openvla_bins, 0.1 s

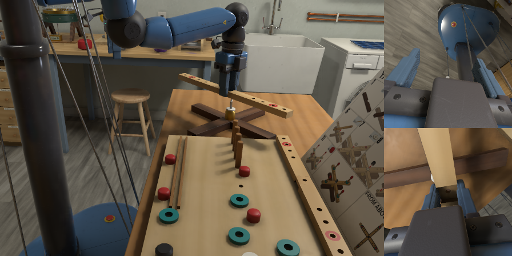R 113 -115 1009, -5 91 40, -75 23 -62, 32. L -294 -285 1217, -3 91 42, 39 40 -83, 94. Base. Camera 438, 3 -91 -42

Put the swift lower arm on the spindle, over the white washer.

131 129 132 124 126 132 0 128 128 128 128 128 128 255 128 128 128
